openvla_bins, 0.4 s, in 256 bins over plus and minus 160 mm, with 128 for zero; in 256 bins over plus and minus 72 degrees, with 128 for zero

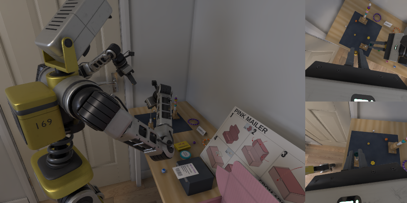R -10 27 1053, -31 37 88, 82 -36 44, 14. L -110 -112 1042, 42 67 61, 51 37 -77, 12. Base. Camera 648, 0 -90 -44

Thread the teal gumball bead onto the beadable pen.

128 157 142 128 128 128 21 128 128 128 128 128 128 0 128 128 128
